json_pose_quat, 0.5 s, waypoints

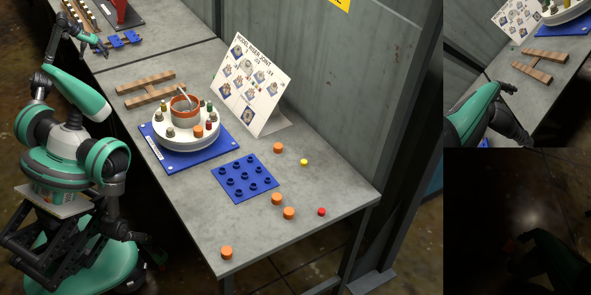R 246 -271 93, -7 41 -91, 27 -87 -41, 60, tips 21 29 125, 21 104 125, 4 104 125, -10 40 67, -21 39 60. L 577 249 966, -1 1 -100, -65 76 1, 96, tips 15 12 123, 23 -106 124, 7 -106 125, -10 -40 66, -22 -39 60. Base. Camera -705 -1278 2220, 60 38 -70, 53 -85 -1
{"right": {"position": [0.246, -0.271, 0.093], "rotation": [0.213, -0.967, -0.141, 0.008], "gripper": 0.060, "thumb": [0.021, 0.029, 0.125], "index": [0.021, 0.104, 0.125], "middle": [0.004, 0.104, 0.125], "ring": [-0.010, 0.040, 0.067], "little": [-0.021, 0.039, 0.060]}, "left": {"position": [0.577, 0.249, 0.966], "rotation": [0.003, 0.345, -0.939, -0.004], "gripper": 0.096, "thumb": [0.015, 0.012, 0.123], "index": [0.023, -0.106, 0.124], "middle": [0.007, -0.106, 0.125], "ring": [-0.010, -0.040, 0.066], "little": [-0.022, -0.039, 0.060]}, "base": [0.000, 0.000, 0.000]}

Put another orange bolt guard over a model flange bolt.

{"right": {"position": [0.257, -0.272, 0.088], "rotation": [0.202, -0.969, -0.141, 0.011], "gripper": 0.059, "thumb": [0.021, 0.029, 0.124], "index": [0.021, 0.103, 0.125], "little": [-0.021, 0.039, 0.059]}, "left": {"thumb": [0.016, 0.012, 0.123], "middle": [0.007, -0.107, 0.125], "little": [-0.021, -0.039, 0.060]}}
